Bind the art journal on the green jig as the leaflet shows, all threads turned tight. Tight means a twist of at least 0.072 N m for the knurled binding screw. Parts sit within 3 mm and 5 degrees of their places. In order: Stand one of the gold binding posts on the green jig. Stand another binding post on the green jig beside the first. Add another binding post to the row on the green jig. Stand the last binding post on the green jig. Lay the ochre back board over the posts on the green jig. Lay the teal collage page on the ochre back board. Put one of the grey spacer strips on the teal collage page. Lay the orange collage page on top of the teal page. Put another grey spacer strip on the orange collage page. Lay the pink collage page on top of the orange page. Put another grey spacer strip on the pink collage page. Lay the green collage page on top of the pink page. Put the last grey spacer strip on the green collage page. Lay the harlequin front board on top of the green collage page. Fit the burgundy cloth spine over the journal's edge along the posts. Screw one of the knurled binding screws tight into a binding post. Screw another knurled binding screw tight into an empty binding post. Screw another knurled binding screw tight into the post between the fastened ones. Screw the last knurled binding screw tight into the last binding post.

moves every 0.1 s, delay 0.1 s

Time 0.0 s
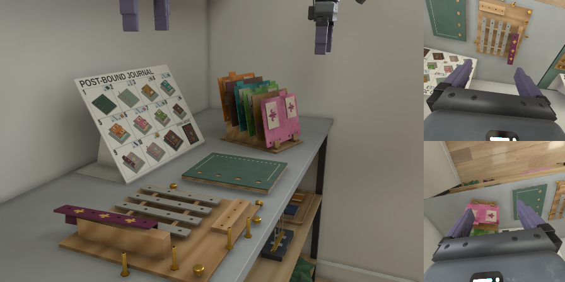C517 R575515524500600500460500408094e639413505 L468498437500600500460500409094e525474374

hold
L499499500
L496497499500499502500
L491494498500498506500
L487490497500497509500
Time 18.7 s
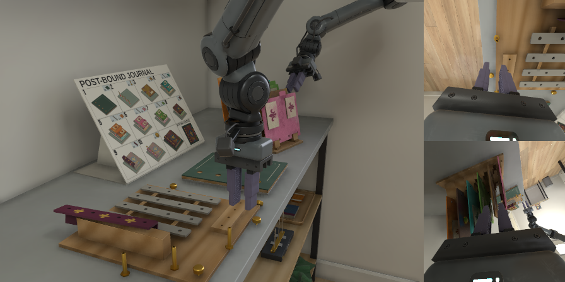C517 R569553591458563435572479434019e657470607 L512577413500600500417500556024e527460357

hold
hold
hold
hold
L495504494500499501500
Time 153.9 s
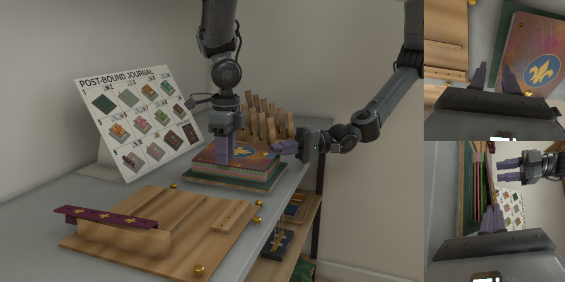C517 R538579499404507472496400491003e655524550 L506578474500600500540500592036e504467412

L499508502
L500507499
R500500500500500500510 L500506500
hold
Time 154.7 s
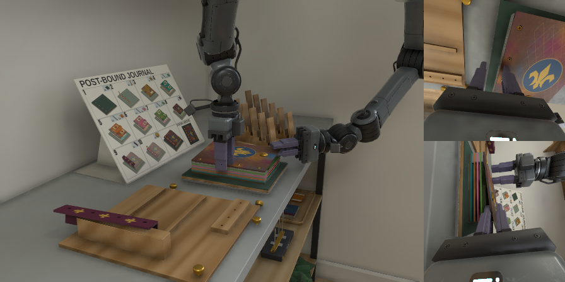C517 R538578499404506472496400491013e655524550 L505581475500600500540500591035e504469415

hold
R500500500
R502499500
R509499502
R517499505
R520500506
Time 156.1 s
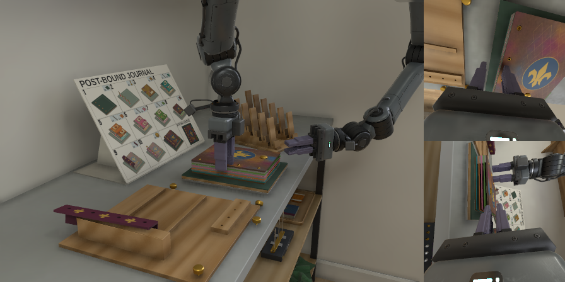C517 R549578502404507472496400491013e663520553 L505581475500600500540500592036e504469415

R506488501 L498492496499500501515
R507483502 L491488488498499501500
R507479502 L485487477497498501500
R505481501 L476488464496497501500
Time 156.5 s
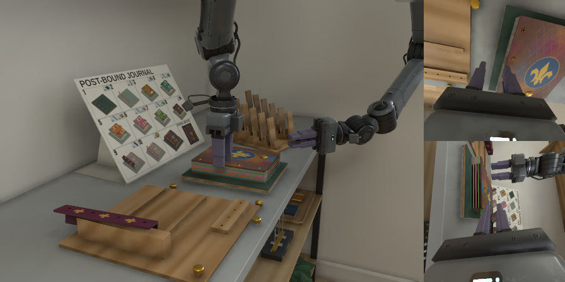C517 R552572503404507472495401491013e666518557 L503577471499600498539502592045e504466413

R503485500 L471491456495497501500
R501491500 L468493451495496502500
L467495450494495502500
L470495453494496502500e502488480
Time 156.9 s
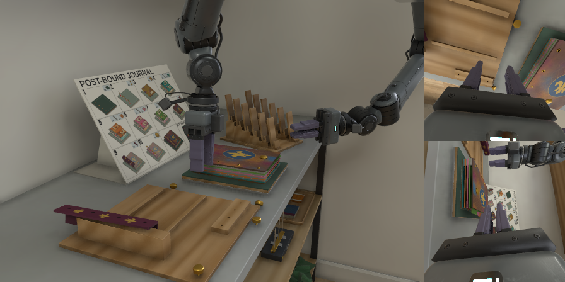C517 R553566503404507472496401491013e669516560 L490574451497600491534510594051e504461401

L473495460496497502500
L480497470497498502500
L489498481497498501500
L495499492
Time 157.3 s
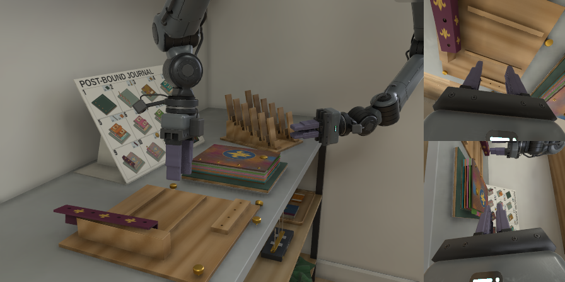C517 R553567503404507472496400491013e669516560 L480572435495599485530516594051e505457393

L498500498
hold
hold
B500501500
B504508500
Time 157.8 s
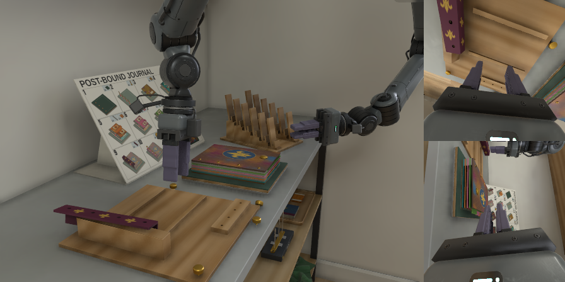C517 R553567503404507472496400491013e669516560 L479572434495599484529517594051e505457392

B511521500
B517534500
B522543500
B524547500
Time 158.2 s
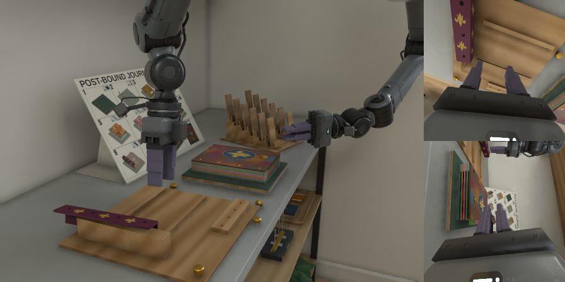C517 R543567496404507472496400491013e662516554 L470572426495599484529517594051e498457387

B523545500
B519538499
B514527499
B507513500
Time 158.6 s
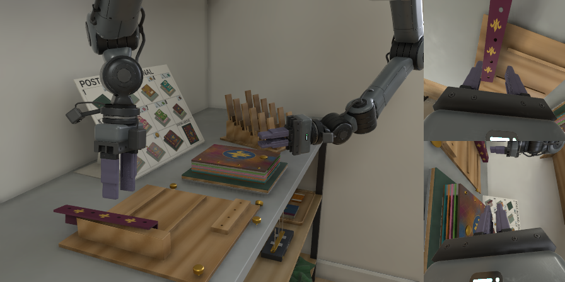C517 R527566482404506473496400491013e645516540 L453571413495599484529517594051e481457373

hold
hold
hold
hold
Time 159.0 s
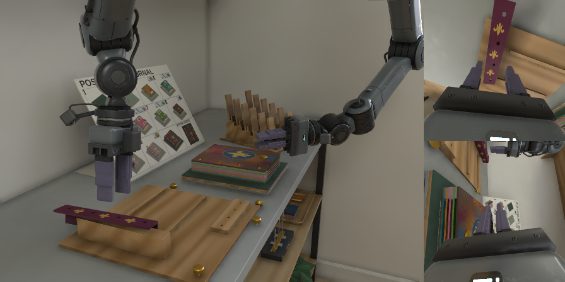C517 R526567481404507473496401491013e642516538 L452572412495599484529517594051e478457370

hold
hold
R500495505501498498500 L495508499
R500488512503494494500 L490516498
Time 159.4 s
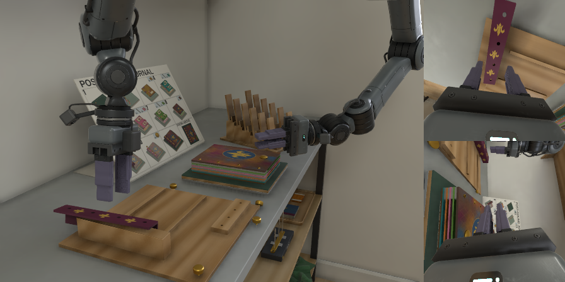C517 R526566481404507472495401491013e642516538 L452572412495599484529517594051e478457370

R501477525505490490500 L490519500500501500500
R502469533507486486500 L490518500
R502463538508483484500 L493515499
R503460540508481483500 L497511499501500501478
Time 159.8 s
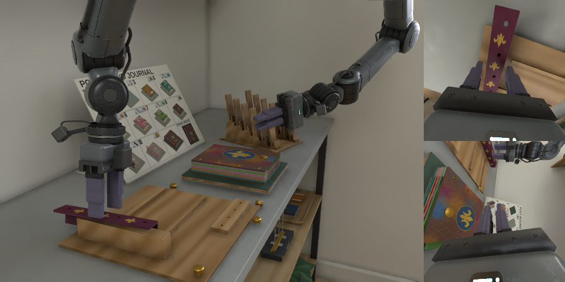C517 R526555493413526458480404480013e642504557 L447580411495599483530517594051e478462374

R503461539508481484500 L500506499
R504465536507483485500
R503475526505487488500
R502485517503492492500
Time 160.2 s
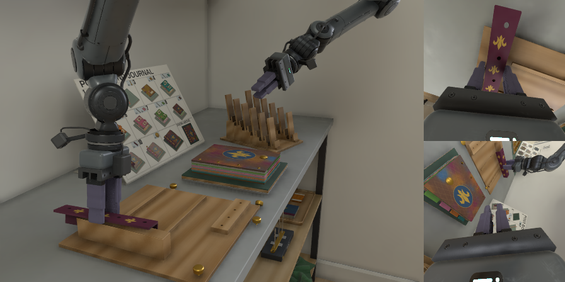C517 R528539509435550443467414462013e635477581 L447583411494599484529517594038e478464375

R501493508501496497500
hold
hold
R499500500500500500500
hold
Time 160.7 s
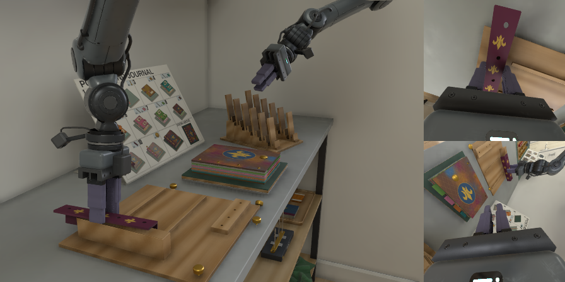C517 R528537512441554440465416459013e633471584 L447583411494599484530516594037e478464375

hold
hold
L500496500
L500491501
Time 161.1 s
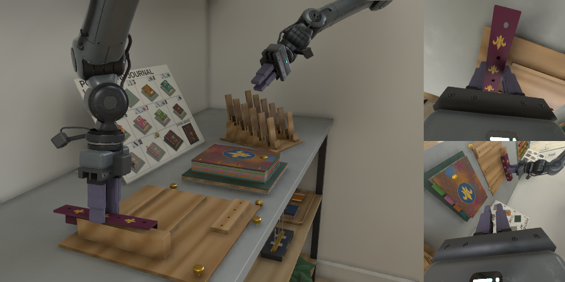C517 R528537512441554440465416459013e633471584 L447582411495599484530516594037e478464375

L501482503500499500500
L503475505500496500500
L508476510501487501500
L515481516502478503500
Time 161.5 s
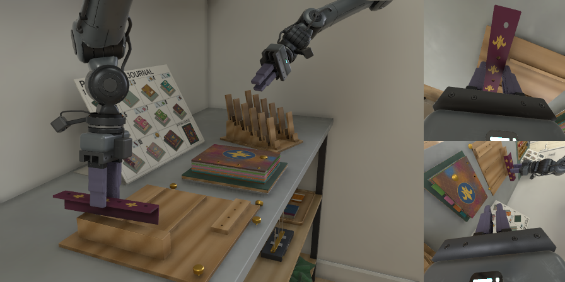C517 R528537512441554440465416459013e633471584 L448574412494599485524516596037e478460372

L524490524503467504500
L529498529504458505500e499508509
L531502532504453505500
R500499500 L531503533504452505500
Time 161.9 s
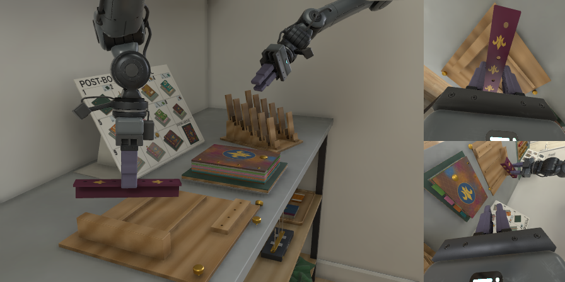C517 R528537512441554440465416459013e633471584 L459570424495599487469511595037e478461373

L532504533504452505500
L532504533504452504500
L532503533504452504500e502517520
L531503533503451504500e499508525
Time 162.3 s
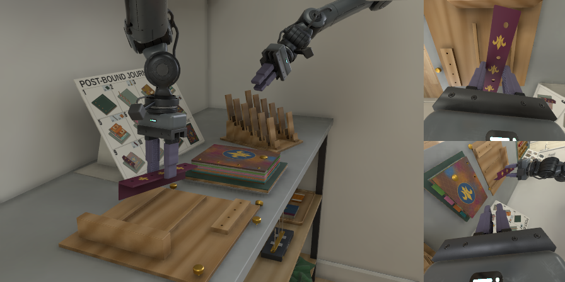C517 R528536512441554440465416459013e633471584 L473572439497599490413502549037e478469379

L532503533503451503500e499506528
L532503533504451502500e500505528
L532503533504451502500e501504530
L531503533503452502500e503507531
